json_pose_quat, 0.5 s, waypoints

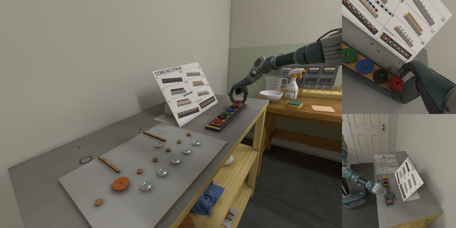R 380 -751 48, 0 1 -100, 98 -21 0, 40, tips 16 17 124, 23 72 125, 6 72 125, -10 43 56, -22 41 51. Base. Camera 283 194 352, 47 -80 -37, -88 -47 -9
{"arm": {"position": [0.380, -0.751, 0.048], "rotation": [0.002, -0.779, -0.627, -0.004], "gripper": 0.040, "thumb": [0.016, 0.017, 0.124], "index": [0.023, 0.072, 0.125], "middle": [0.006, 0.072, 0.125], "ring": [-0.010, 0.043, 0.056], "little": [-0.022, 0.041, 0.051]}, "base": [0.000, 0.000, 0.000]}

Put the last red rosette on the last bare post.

{"arm": {"position": [0.380, -0.751, 0.044], "rotation": [0.001, -0.780, -0.626, -0.003], "gripper": 0.025, "thumb": [0.017, 0.030, 0.122], "index": [0.022, 0.066, 0.124], "middle": [0.006, 0.066, 0.124], "little": [-0.021, 0.041, 0.052]}}
